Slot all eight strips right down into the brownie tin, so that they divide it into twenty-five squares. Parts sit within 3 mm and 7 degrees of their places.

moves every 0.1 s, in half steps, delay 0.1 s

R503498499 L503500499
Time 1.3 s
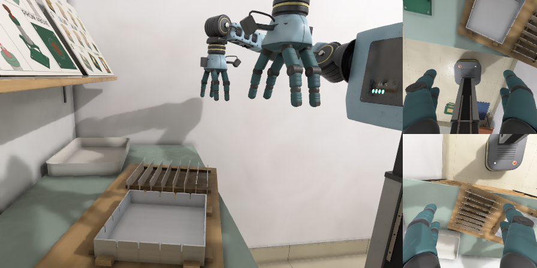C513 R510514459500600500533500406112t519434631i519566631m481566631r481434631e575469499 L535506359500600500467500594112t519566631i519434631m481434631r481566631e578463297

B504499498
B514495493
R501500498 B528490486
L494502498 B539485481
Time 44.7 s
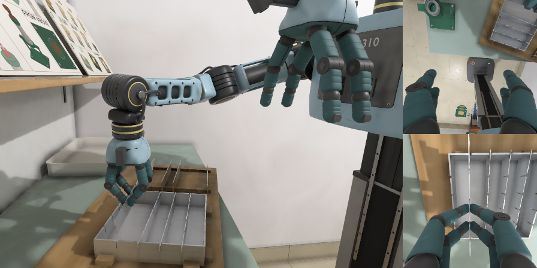C513 R463563366501600507600500496000t519494629i519505630m481505631r481494630e513504421 L531506323500600500475500597112t519566631i519434631m481434631r481566631e576470265

hold
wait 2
R503500502
R504504505
R504508505498500499500
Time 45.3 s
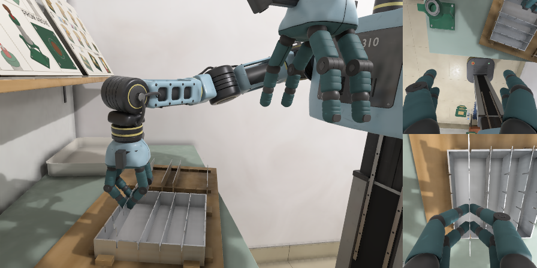C513 R463564365500600507600500496000t519494629i519505630m481505631r481494630e513504420 L531506323500600500475500597112t519566631i519434631m481434631r481566631e576470265

R503512507t500517491m500468477r500530478
R504514505
R504514505498500499500
R503514502
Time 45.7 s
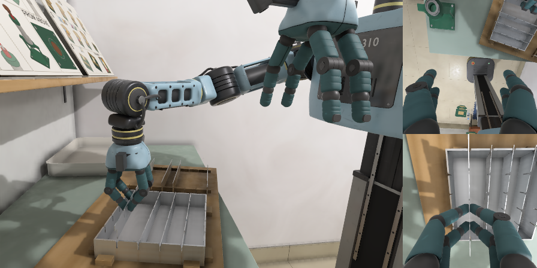C513 R463566366501600506600499496000t519494629i519505630m481505631r481494630e514505420 L531506323500600500475500597112t519566631i519434631m481434631r481566631e576470265

R503514502
R503514502
R502514504
R502514504
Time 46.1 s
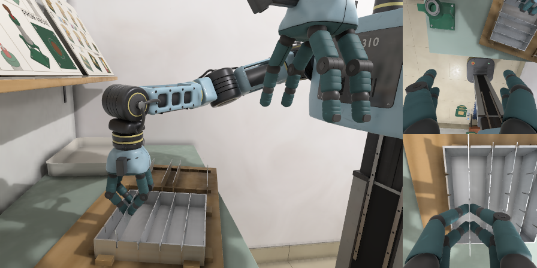C513 R464568366501600506600499496000t519494629i519505630m481505631r481494630e514506420 L531506323500600500475500597112t519566631i519434631m481434631r481566631e576470265

R502512501
R503510499
R502508497
R502508497
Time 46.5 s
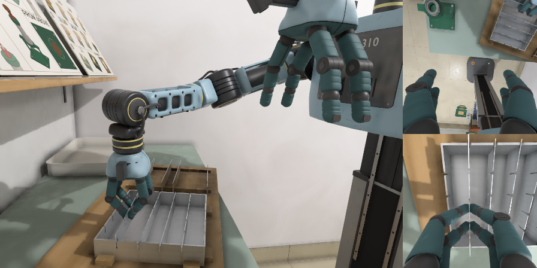C513 R464571366501600506600499496000t519494629i519505630m481505631r481494630e514507419 L531506323500600500475500597112t519566631i519434631m481434631r481566631e576470265

R503508499496500499500
R503510502493500500500
R503510507490500501500
R503512507490500501500
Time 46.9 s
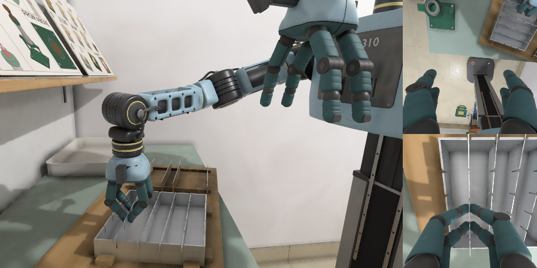C513 R464572365502600504600499496000t519494629i519505630m481505631r481494630e515507419 L531506323500600500475500597112t519566631i519434631m481434631r481566631e576470265

R503512507492500502500
R503512507493500500500
R504512505
R502512504
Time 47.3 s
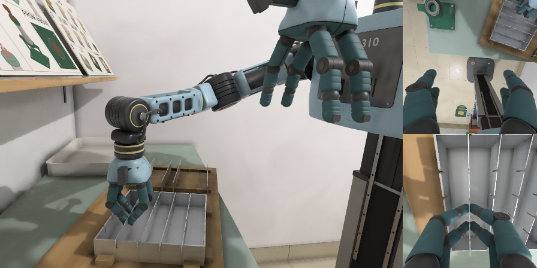C513 R464574366501600500600499496000t519494629i519505630m481505631r481494630e514509422 L531506323500600500475500597112t519566631i519434631m481434631r481566631e576470265

R501514503
R501512503
R502508504
R502504504
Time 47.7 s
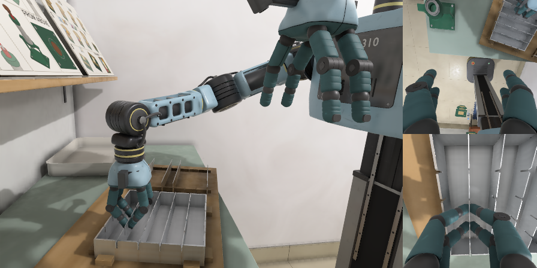C513 R464576366502600499600498496000t519494629i519505630m481505631r481494630e515510422 L531506323500600500475500597112t519566631i519434631m481434631r481566631e576470265

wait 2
Ri500473481r500531477
hold
Rt500513494i500479487m500475484r500524484
R503500502t500504498i500492496m500491495r500509495
R503498502t500499500i500501500m500501500r500499500
